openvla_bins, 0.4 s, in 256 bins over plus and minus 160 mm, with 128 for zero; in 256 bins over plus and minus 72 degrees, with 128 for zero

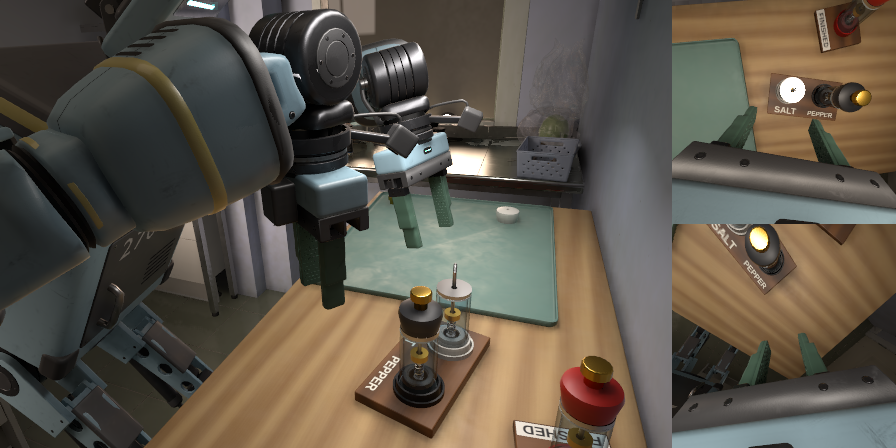R -15 58 442, 5 91 41, 48 33 -81, 39. L 129 6 619, 26 94 21, -67 34 -67, 73. Base. Camera 1272, -5 -91 -41

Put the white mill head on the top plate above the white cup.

128 128 128 128 128 128 91 166 111 186 125 120 120 170 128 128 128
